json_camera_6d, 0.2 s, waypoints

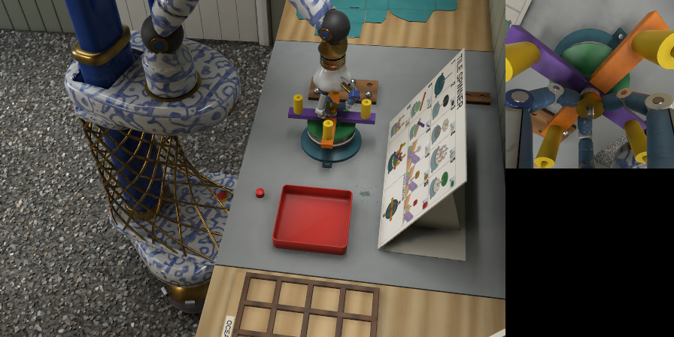R 199 -148 1638, 7 68 73, -100 4 6, 25, tips 0 -21 131, 14 15 132, -19 4 131. Base. Camera 1228, -7 -67 -73
{"arm": {"position": [0.199, -0.148, 1.638], "rotation": [-0.010, 0.734, -0.679, -0.998, 0.040, 0.058], "gripper": 0.025, "thumb": [0.000, -0.021, 0.131], "index": [0.014, 0.015, 0.132], "middle": [-0.019, 0.004, 0.131]}, "base": [0.000, 0.000, 0.000]}

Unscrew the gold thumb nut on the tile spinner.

{"arm": {"position": [0.199, -0.147, 1.636], "rotation": [0.299, 0.688, -0.661, -0.952, 0.261, -0.159], "gripper": 0.010, "thumb": [0.000, -0.010, 0.125], "index": [0.003, -0.003, 0.119], "middle": [0.001, 0.003, 0.119]}, "base": [0.000, 0.000, 0.002]}
